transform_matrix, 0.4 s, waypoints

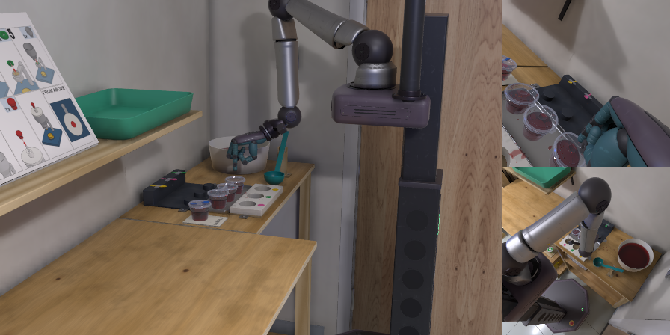R 475 -4 84, 27 21 -94, 88 34 32, 0, tips 22 44 80, 17 48 125, 6 44 75, -10 40 66, -22 39 60. Base. Camera -175 1931 644, 29 -92 -26, -96 -30 0
matrix: -0.383 0.885 0.266 0.475 0.919 0.336 0.207 -0.004 0.094 0.324 -0.942 0.084; gripper: 0.000; thumb: 0.022 0.044 0.080; index: 0.017 0.048 0.125; middle: 0.006 0.044 0.075; ring: -0.010 0.040 0.066; little: -0.022 0.039 0.060
base: 0.000 0.000 0.000

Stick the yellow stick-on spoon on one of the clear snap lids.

matrix: -0.384 0.884 0.268 0.475 0.919 0.336 0.207 -0.004 0.093 0.326 -0.941 0.089; thumb: 0.022 0.044 0.081; index: 0.017 0.049 0.125; middle: 0.006 0.043 0.075; ring: -0.010 0.040 0.067
